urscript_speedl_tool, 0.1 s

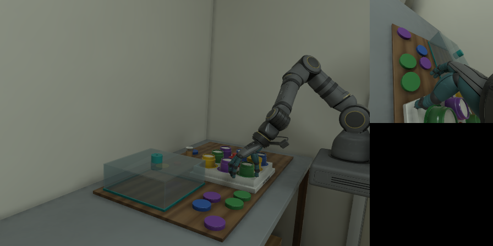R 217 335 906, 0 100 1, -99 0 -16, 70, tips 13 -2 105, 18 80 106, 4 81 105. Base. Camera 420, 1 18 98, 100 -4 0

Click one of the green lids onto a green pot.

speedl(in_tool([0.028, 0.022, 0.077, 0.00, 0.00, 0.00]), a=5)
rq_move(33)
set_thumb([0.000, 0.000, 0.000])
set_index([0.000, 0.000, 0.000])
set_middle([0.000, 0.000, 0.000])
set_base([0.000, 0.000, 0.00])
